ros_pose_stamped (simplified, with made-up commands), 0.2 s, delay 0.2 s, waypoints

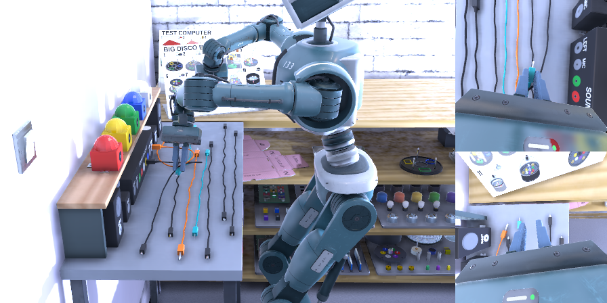R 366 -416 156, 10 -51 -86, -98 -19 0, 21. L 441 84 72, 9 49 -87, 99 -17 0, 12. Base. Camera 271 1647 780, 1 -92 -39, -100 -1 -1
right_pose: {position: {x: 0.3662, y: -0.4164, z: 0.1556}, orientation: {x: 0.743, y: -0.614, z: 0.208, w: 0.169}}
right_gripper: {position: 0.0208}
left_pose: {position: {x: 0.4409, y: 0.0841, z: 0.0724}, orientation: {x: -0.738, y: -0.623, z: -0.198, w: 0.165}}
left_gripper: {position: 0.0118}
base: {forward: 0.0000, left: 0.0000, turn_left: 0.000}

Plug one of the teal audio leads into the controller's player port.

right_pose: {position: {x: 0.3665, y: -0.4166, z: 0.1553}, orientation: {x: 0.745, y: -0.611, z: 0.208, w: 0.167}}
left_pose: {position: {x: 0.4514, y: 0.0442, z: 0.1024}, orientation: {x: -0.816, y: -0.517, z: -0.218, w: 0.139}}
left_gripper: {position: 0.0005}
base: {forward: 0.0004, left: -0.0003, turn_left: 0.000}
